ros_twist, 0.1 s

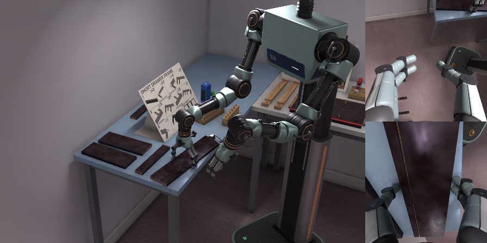R 496 -217 16, 0 -1 -100, -35 94 -1, 106, tips 0 -63 145, 12 60 146, -12 60 146. L 600 180 252, 14 -34 -93, -94 -34 -1, 40, tips 0 29 146, 12 -28 147, -12 -28 147. Base. Camera 1426 1273 1270, -45 -73 -51, -85 52 0

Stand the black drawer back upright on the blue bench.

right_twist: {linear: {x: 0.000, y: 0.000, z: 0.000}, angular: {x: 0.00, y: 0.00, z: 0.00}}
right_gripper: {position: 0.098}
right_thumb: {thumb_x: 0.000, thumb_y: 0.000, thumb_z: 0.000}
right_index: {index_x: 0.000, index_y: -0.015, index_z: 0.000}
right_middle: {middle_x: 0.000, middle_y: -0.015, middle_z: 0.000}
left_twist: {linear: {x: 0.000, y: 0.000, z: 0.000}, angular: {x: 0.00, y: 0.00, z: 0.00}}
left_gripper: {position: 0.040}
left_thumb: {thumb_x: 0.000, thumb_y: 0.000, thumb_z: 0.000}
left_index: {index_x: 0.000, index_y: 0.000, index_z: 0.000}
left_middle: {middle_x: 0.000, middle_y: 0.000, middle_z: 0.000}
cmd_vel: {linear: {x: 0.000, y: 0.000}, angular: {z: 0.00}}
